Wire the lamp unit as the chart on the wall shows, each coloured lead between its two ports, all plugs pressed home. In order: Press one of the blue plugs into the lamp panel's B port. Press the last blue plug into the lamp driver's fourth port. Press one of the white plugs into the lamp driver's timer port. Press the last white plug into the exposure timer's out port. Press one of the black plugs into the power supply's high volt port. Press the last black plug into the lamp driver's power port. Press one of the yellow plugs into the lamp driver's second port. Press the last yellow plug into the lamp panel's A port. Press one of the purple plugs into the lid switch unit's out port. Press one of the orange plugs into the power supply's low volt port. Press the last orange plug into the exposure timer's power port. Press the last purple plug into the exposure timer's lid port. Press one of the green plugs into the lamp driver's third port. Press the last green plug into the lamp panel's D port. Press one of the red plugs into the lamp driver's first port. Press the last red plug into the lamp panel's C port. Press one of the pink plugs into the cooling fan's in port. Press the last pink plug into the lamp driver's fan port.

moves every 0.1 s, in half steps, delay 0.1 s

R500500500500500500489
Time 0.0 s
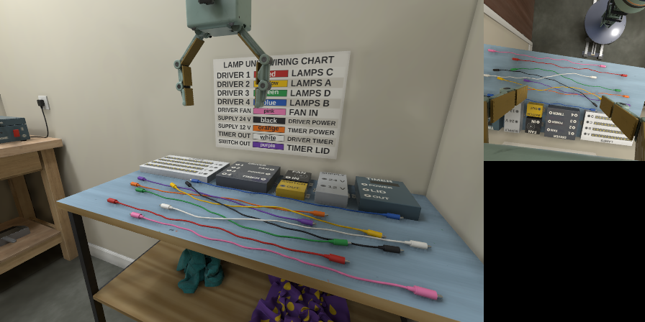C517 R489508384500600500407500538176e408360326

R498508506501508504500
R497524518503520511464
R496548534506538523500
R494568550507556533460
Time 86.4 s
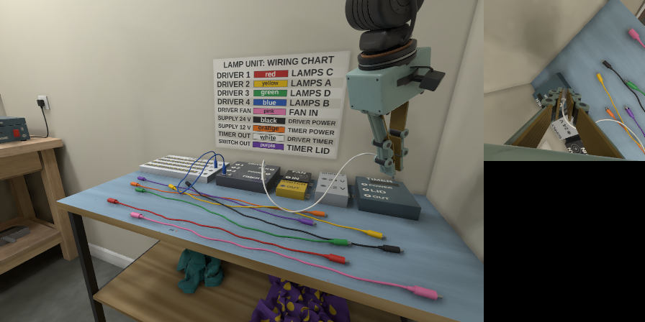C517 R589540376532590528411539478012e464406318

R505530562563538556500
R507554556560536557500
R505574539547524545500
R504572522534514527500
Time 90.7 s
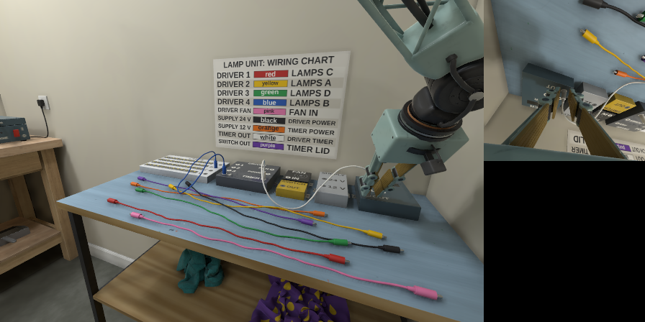C517 R589558385509580560401501513024e482433310

R488414457492494491500
R481396465486488483500
R472396469477478472500
R467412472466468461500
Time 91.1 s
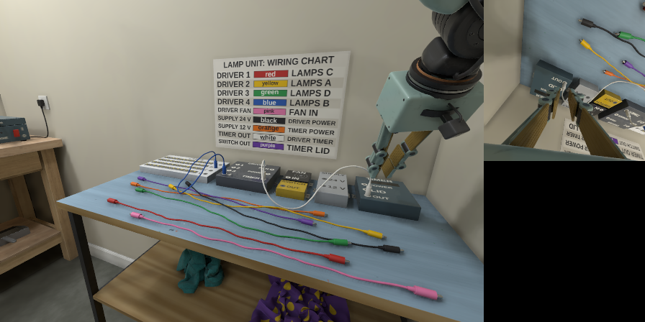C517 R586538377514583554401514504024e472413307

R460432474458462452500
R456458473450460450500
R453482470444458450500
R460498474444460457500
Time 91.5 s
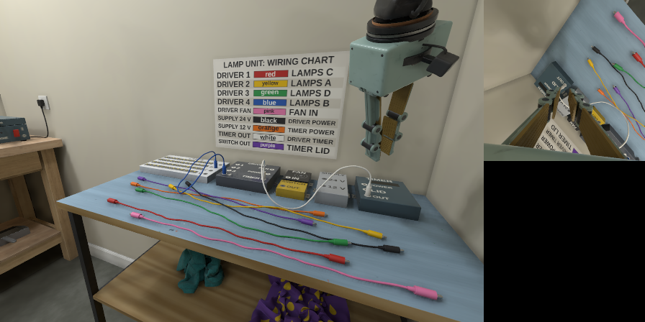C517 R577529370533588534416544469024e455391311

R468502480453468468500
R477508485462476479500
R481514488465480484500
R482510489471484485500
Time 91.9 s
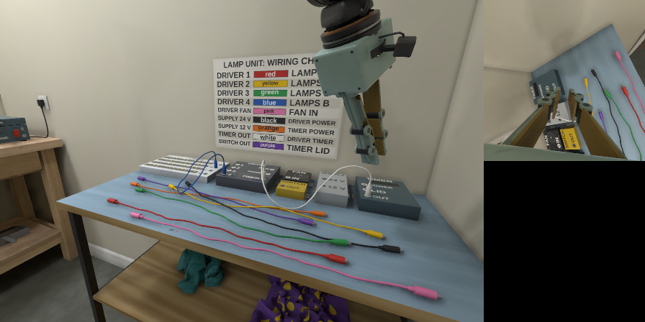C517 R572530366545587519434547441024e446384317

R484510491475486486500
R487514488476488489500
R488514492478488489500
R488514490479490492500
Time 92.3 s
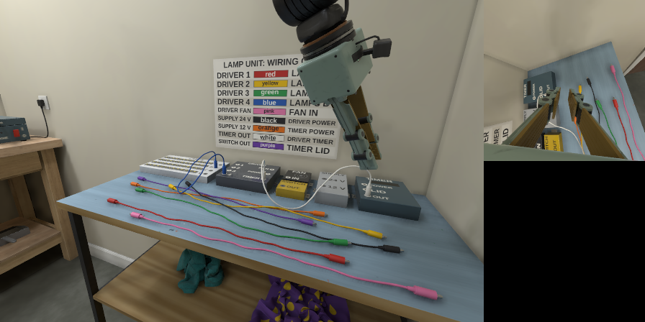C517 R568533364552585510445542428024e443383320

R490516491479490492500
R489518488479490492500
R488520490480490490500
R487522488478490489500
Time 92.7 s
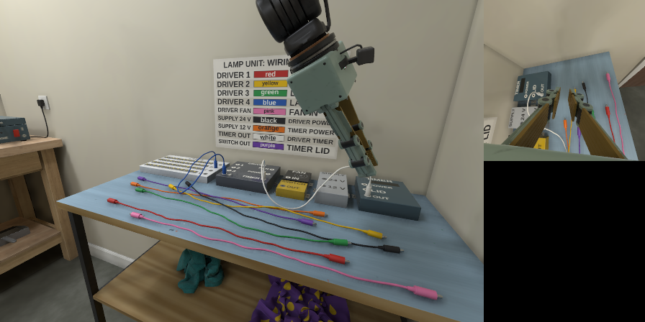C517 R566536361556583503454534418024e442383324

R487528488478488491500
R487532486478488491500
R487542482476488491500
R481556480472486490500
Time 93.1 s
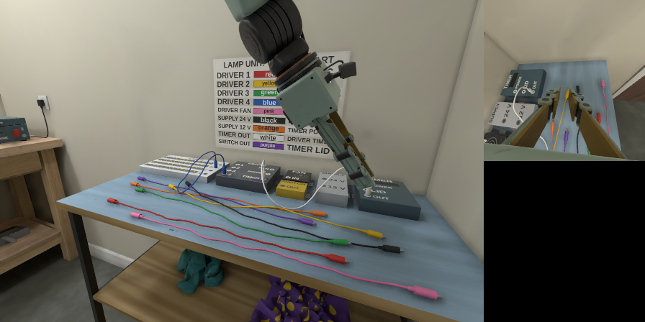C517 R563543358562579496464523410024e443386328

R480568477468486489500
R480578477470488489500
R483582478474490490500
R487574482479492494500
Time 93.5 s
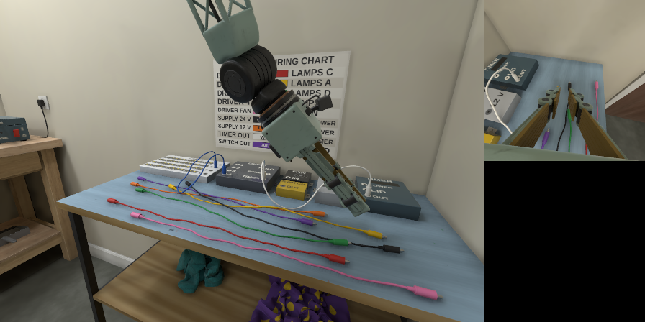C517 R559558354568572487474507404024e449396336

R489556486485494496500
R492530491490498497500
hold
hold
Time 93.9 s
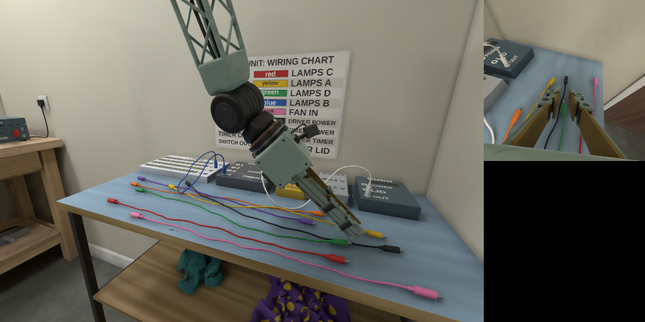C517 R558566352570569483477500403024e452402339

R502500499
R513502498
R527504493
R545506488
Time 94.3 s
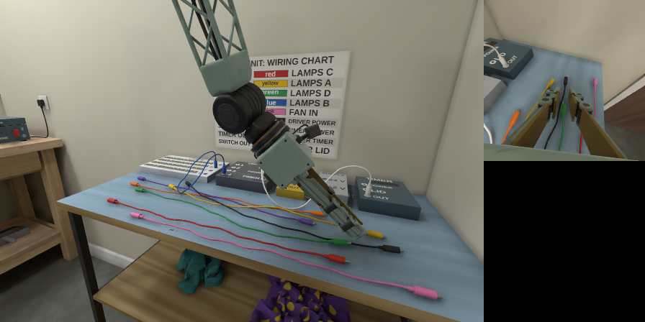C517 R561566351570570483476500403024e453403339

R557508483
R559514484
R551520488
R536522492
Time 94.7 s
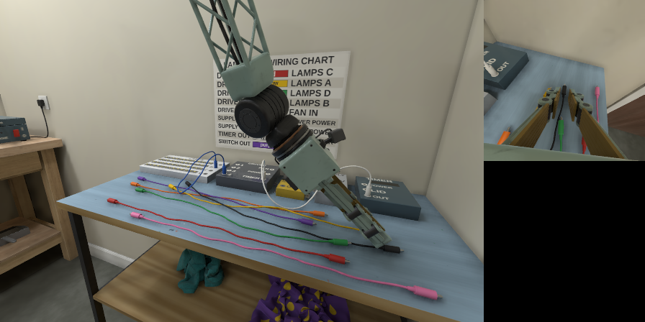C517 R572569348569570483476499403024e459409336

R521520494
R507510498
hold
hold
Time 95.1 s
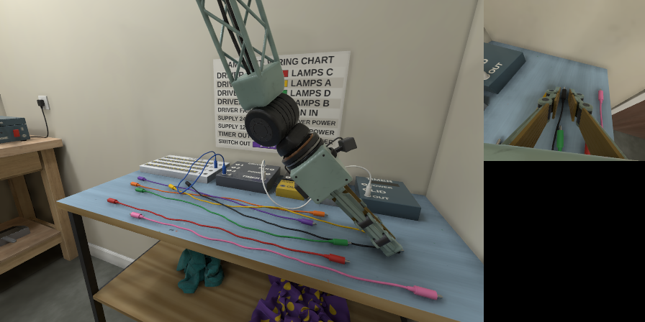C517 R575572347570570483476500403024e461412335

R499500502500498500477
hold
R500500500500500500500
hold
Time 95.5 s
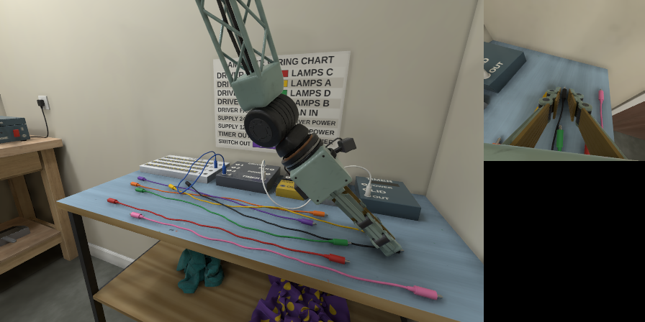C517 R575572347570570483477500403013e461412335

hold
hold
hold
hold
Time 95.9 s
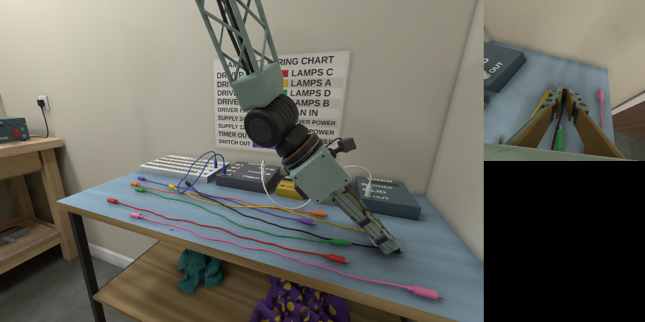C517 R575572347570570483477500403012e461412335

hold
R502482501
R503462503
R514440510500502500500
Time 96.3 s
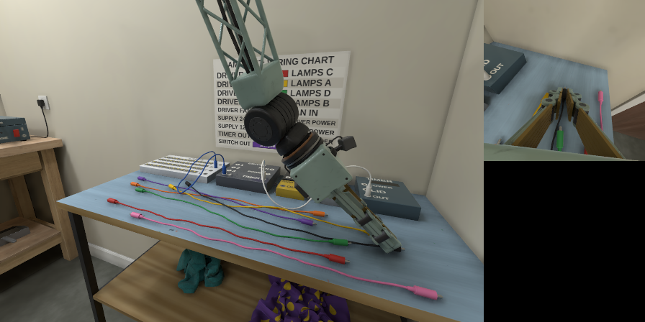C517 R575569348570569483477500403012e460410334

R525426520501504502500
R539418532499506502500
R547408539500506500500
R550408542500508500500
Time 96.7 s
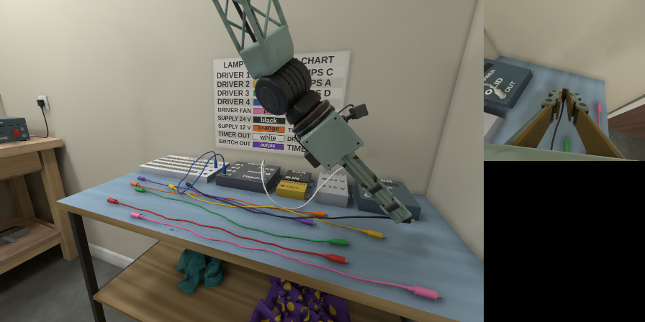C517 R582552354568570481474500404012e455403334

R551410540501506498500
R550410542501506498500
R553410540501506498500
R552410542499506498500
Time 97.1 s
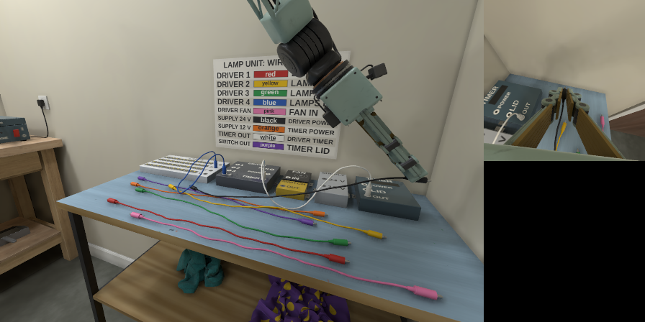C517 R593533362566572478468500405012e453402336

R551412540499506498500
R546420536499506496500
R541430531
R531450522499502496500
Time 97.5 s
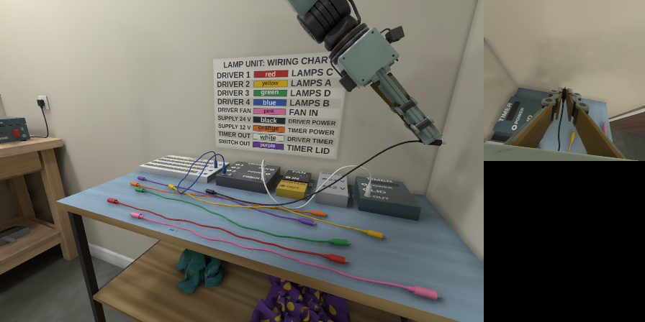C517 R602516370565572475464499407012e454405339

R521468514
R513484506
hold
R500500500501500498500
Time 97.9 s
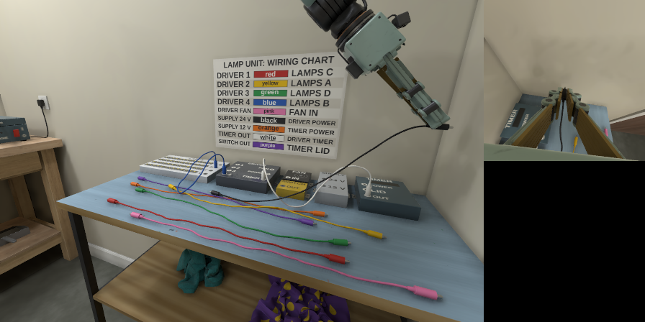C517 R605512372566571474464500407012e454406340

hold
hold
hold
hold
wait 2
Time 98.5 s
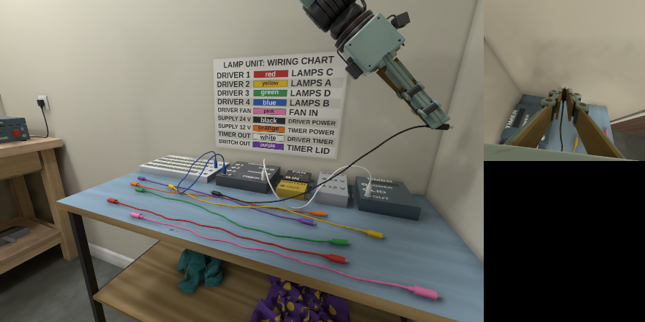C517 R605512372566571474464500407012e454406340

R492504512511504505500
R480506527524508509500
R469510543539514516500
R459514555550518523500
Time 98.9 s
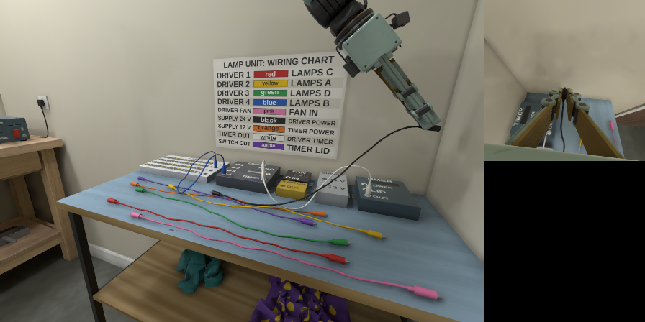C517 R601513377561577481458512410012e454404339

R457518560556520529500
R457518562558520531500
R459518563558520531500
R459522563556522535500
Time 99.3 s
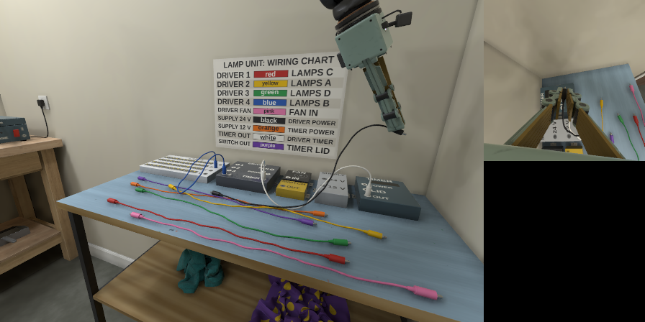C517 R592516390544590504440533427012e455403335

R457524562558524538500
R456526564559524542500
R453530568559526548500
R454540572560528553500
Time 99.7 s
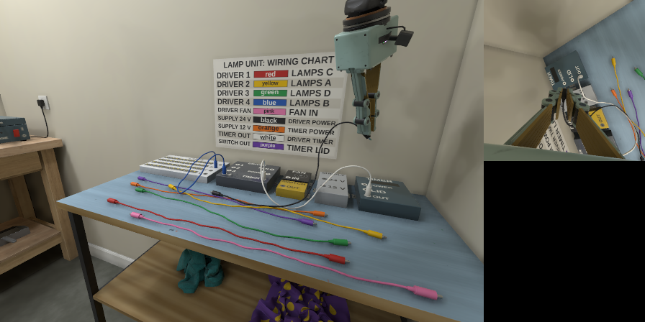C517 R583522403523592531418535455012e461408330

R453558574560528559500
R457578569558526559500
R468600553548520551500
R479610536536514540500
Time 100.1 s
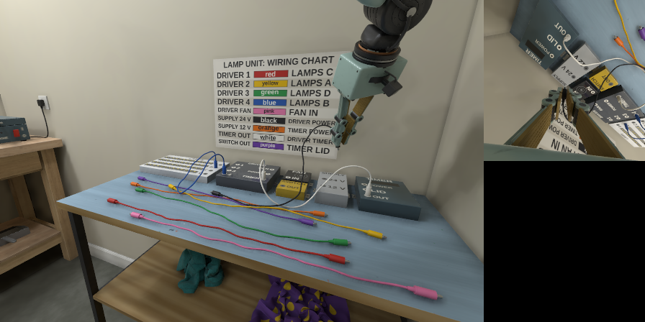C517 R574537417499581559402512482012e473425327

R488606519526508526500
R493590510518506516500
R494564505
R500540500503502503500
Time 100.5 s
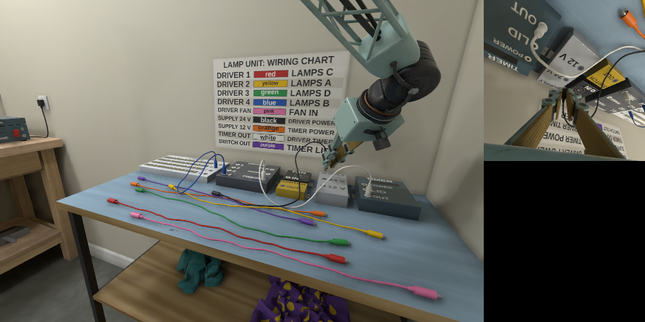C517 R572555420491572569401500487012e480441326

R499518498
hold
hold
hold
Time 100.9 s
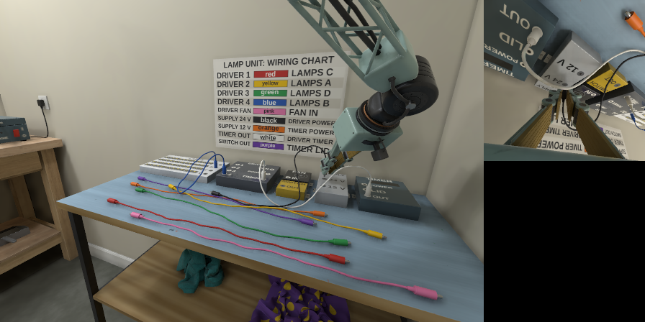C517 R572557420491572569401500487012e481443326

hold
hold
R502504501
R502508501
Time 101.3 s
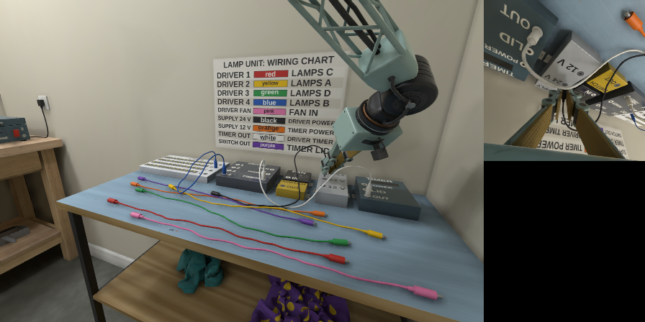C517 R572558420491572569401500487012e481443326

R502512501
R502512501
R500512500
R500514500
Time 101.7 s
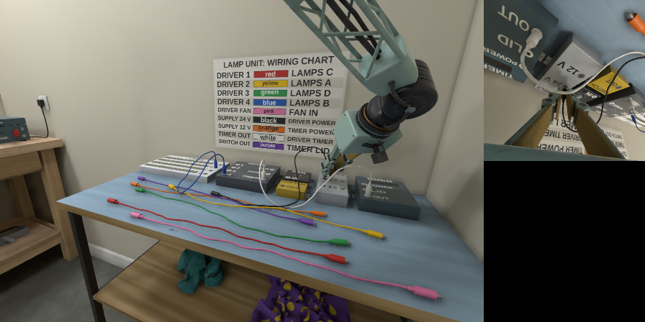C517 R572560420490572569401499487012e482445326

R500516500
R500518500
R500520500
R500524500
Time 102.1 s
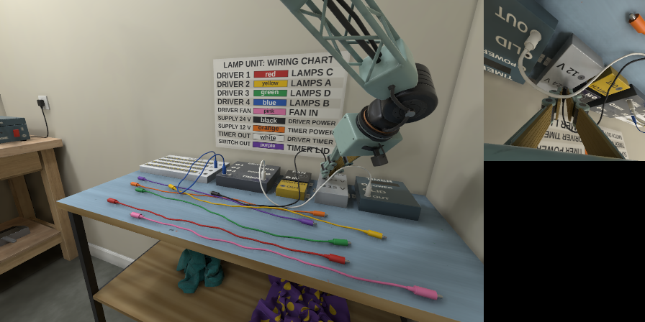C517 R572561420491571570401500487012e482446326

R500526500
R499524502
R499524502
R499526502
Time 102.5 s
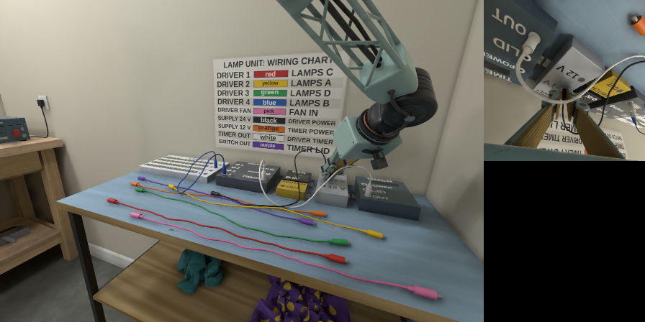C517 R572562420490570570401500487013e483447326

R499524502
hold
hold
R499510502
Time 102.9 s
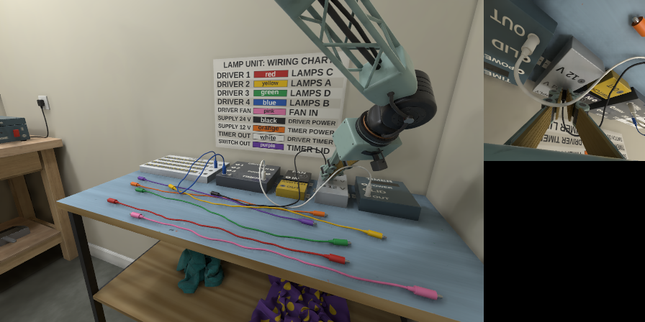C517 R572563420490570570401500487012e483447326

R499502502
R499500502
hold
R500500500
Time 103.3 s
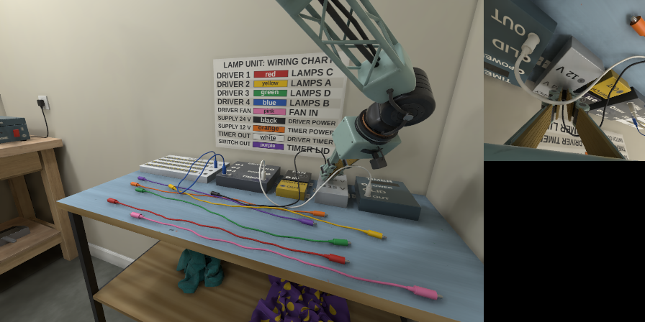C517 R572563420491572569401500487012e482446327

hold
R500500500498500499511
hold
hold
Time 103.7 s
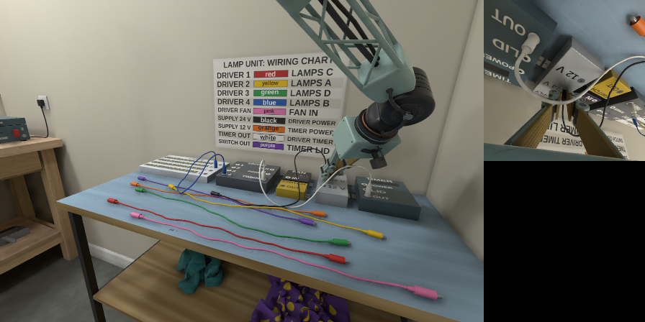C517 R572563420491572569401500487022e482446327

hold
R501498498
R504486487
R504468472
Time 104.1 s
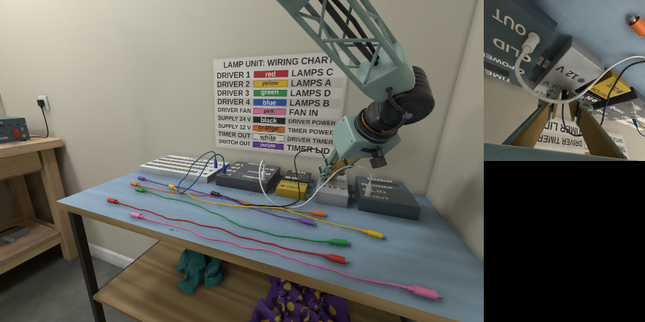C517 R572562419491572569401500487023e482445326

R504442457500504506500
R499420452499508512500
R494396463494516527500
R481386478488524542500
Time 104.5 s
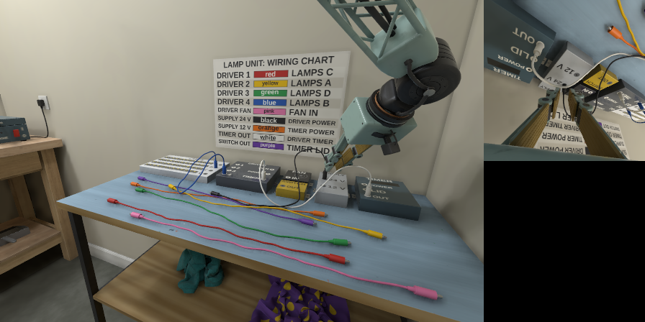C517 R572546410490572569401491494023e480434320

R464406489482532553500
R443428494480538561500
R429456494478542567500
R415478490475544570500
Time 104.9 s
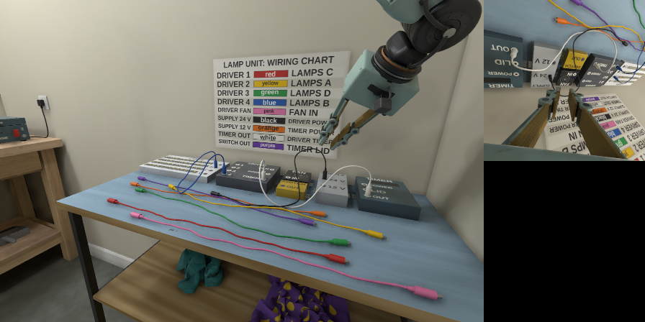C517 R562530408479574564415454525023e475425320

R403494488473544571500
R397504489469546572500
R391512489464546575500
R387516488460546574500
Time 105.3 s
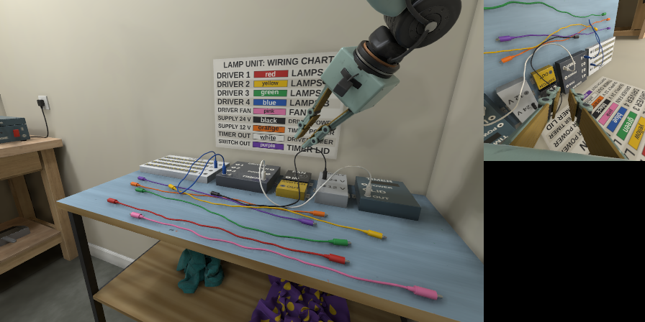C517 R541530406464572559461431561023e471418321

R386520485455544574500
R384528485452544573500
R387550486448544570500
R392570485449542566500
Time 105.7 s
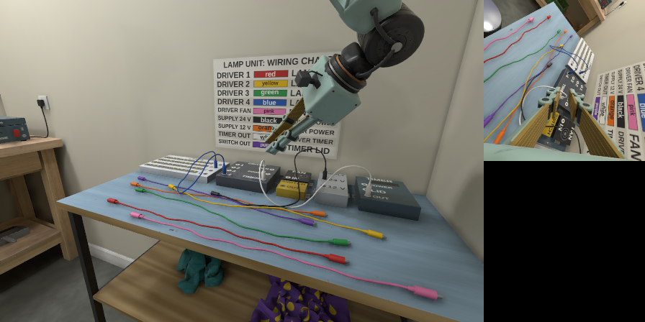C517 R518537402448568552519450584023e468415324

R408590488452534559500
R428604491458528550500
R445606494466520538500
R460592493475514528500
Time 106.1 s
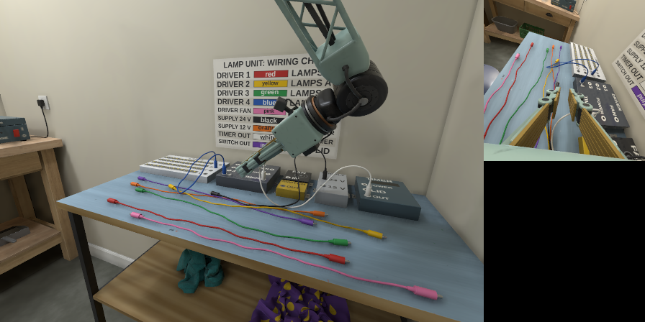C517 R502556400437562546550488585023e473426328

R474566495482510518500
R486540498489506509500
R494516500
hold
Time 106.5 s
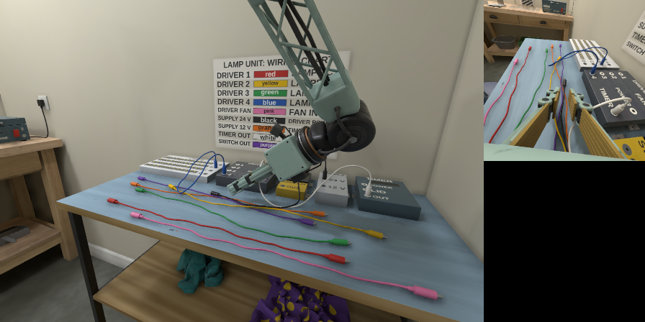C517 R498566400433560545555500583023e476434330

hold
R490500507498498499500
R477502516498498499497
R459506528500496500500
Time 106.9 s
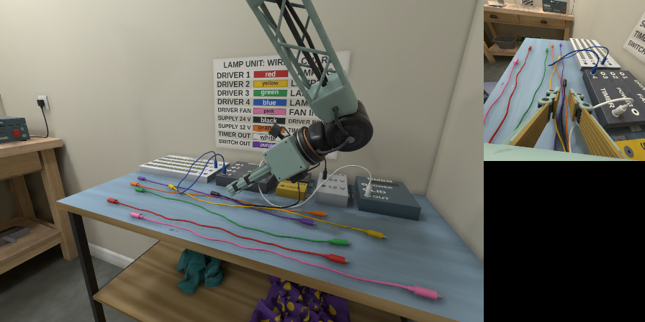C517 R496566401433560543555501584022e475433332

R451508534500496500500
R451514534500496500500
R456518529500496500500
R471522521
